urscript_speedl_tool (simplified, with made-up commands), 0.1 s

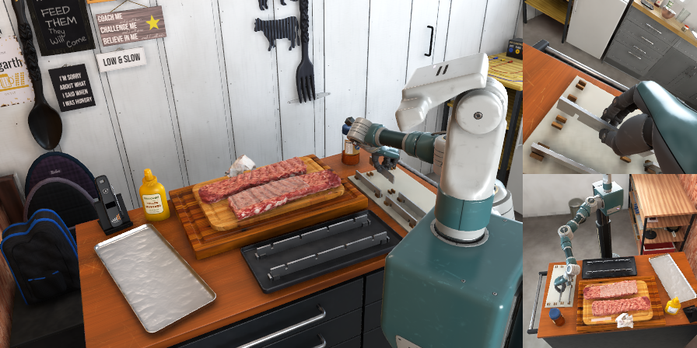R 359 755 1354, 0 98 20, 94 -7 33, 0, tips 15 38 124, 23 54 125, 6 53 125, -9 41 58, -22 41 53. Base. Camera 826, -4 48 88, 100 8 0

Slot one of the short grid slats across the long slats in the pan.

speedl(in_tool([-0.029, -0.086, -0.098, 0.02, -0.02, -0.09]), a=5)
rq_move(255)
set_thumb([-0.008, -0.012, 0.002])
set_index([0.000, 0.000, 0.000])
set_middle([0.000, 0.000, 0.000])
set_ring([-0.009, 0.010, -0.013])
set_little([-0.002, 0.008, -0.017])
set_base([0.000, 0.000, 0.00])
